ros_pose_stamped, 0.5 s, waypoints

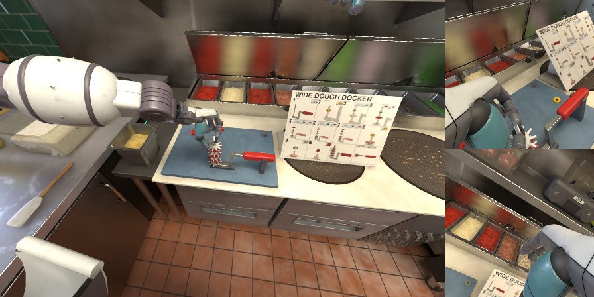R 682 -125 1461, 0 0 -100, 100 0 0, 119, tips 21 -14 152, 30 130 154, 6 130 155. L 562 156 1077, -4 -31 -95, -97 25 -4, 5, tips 24 -38 134, 27 -72 136, 9 -55 78. Base. Head 14 48. Camera 156 20 1500, 65 17 -74, 25 -97 0
right_pose: {position: {x: 0.6818, y: -0.1249, z: 1.4611}, orientation: {x: -0.707, y: -0.707, z: 0.001, w: 0.002}}
right_gripper: {position: 0.1190}
right_thumb: {thumb_x: 0.0213, thumb_y: -0.0136, thumb_z: 0.1519}
right_index: {index_x: 0.0300, index_y: 0.1296, index_z: 0.1536}
right_middle: {middle_x: 0.0057, middle_y: 0.1302, middle_z: 0.1545}
left_pose: {position: {x: 0.5621, y: 0.1563, z: 1.0768}, orientation: {x: 0.602, y: -0.782, z: 0.113, w: 0.114}}
left_gripper: {position: 0.0054}
left_thumb: {thumb_x: 0.0239, thumb_y: -0.0380, thumb_z: 0.1339}
left_index: {index_x: 0.0275, index_y: -0.0724, index_z: 0.1361}
left_middle: {middle_x: 0.0090, middle_y: -0.0554, middle_z: 0.0785}
base: {forward: 0.0000, left: 0.0000, turn_left: 0.000}
head: {pan: 0.253, tilt: 0.833}

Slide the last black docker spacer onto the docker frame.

right_pose: {position: {x: 0.6821, y: -0.1249, z: 1.4609}, orientation: {x: -0.707, y: -0.707, z: 0.001, w: 0.002}}
left_pose: {position: {x: 0.5624, y: 0.1564, z: 1.0601}, orientation: {x: 0.602, y: -0.782, z: 0.114, w: 0.113}}
left_gripper: {position: 0.0000}
left_thumb: {thumb_x: 0.0251, thumb_y: -0.0469, thumb_z: 0.1304}
left_index: {index_x: 0.0287, index_y: -0.0638, index_z: 0.1318}
left_middle: {middle_x: 0.0090, middle_y: -0.0554, middle_z: 0.0784}
base: {forward: 0.0000, left: -0.0001, turn_left: 0.000}
head: {pan: 0.252, tilt: 0.830}
